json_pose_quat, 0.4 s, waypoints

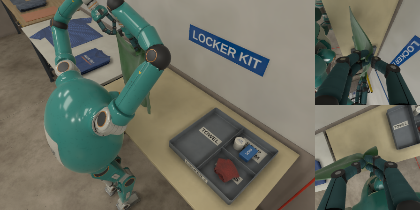R 335 -14 1331, 34 0 -94, -28 -96 -10, 0, tips 0 -12 145, 12 1 146, -12 2 146. L 336 211 1332, 33 -43 -84, 94 6 33, 0, tips 0 5 145, 12 -4 146, -12 -2 146. Base. Camera -166 -784 1856, 43 55 -72, 76 -64 -3
{"right": {"position": [0.335, -0.014, 1.331], "rotation": [0.028, -0.974, 0.147, -0.172], "gripper": 0.000, "thumb": [0.000, -0.012, 0.145], "index": [0.012, 0.001, 0.146], "middle": [-0.012, 0.002, 0.146]}, "left": {"position": [0.336, 0.211, 1.332], "rotation": [0.280, 0.685, 0.672, -0.037], "gripper": 0.000, "thumb": [0.000, 0.005, 0.145], "index": [0.012, -0.004, 0.146], "middle": [-0.012, -0.002, 0.146]}, "base": [0.000, 0.000, 0.000]}

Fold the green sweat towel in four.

{"right": {"rotation": [0.028, -0.974, 0.146, -0.169], "gripper": 0.001, "thumb": [0.000, 0.015, 0.130], "index": [0.012, -0.018, 0.134], "middle": [-0.012, -0.019, 0.134]}, "left": {"position": [0.335, 0.211, 1.332], "rotation": [0.278, 0.685, 0.672, -0.039], "thumb": [0.000, -0.020, 0.128], "index": [0.012, 0.017, 0.134], "middle": [-0.012, 0.019, 0.134]}}
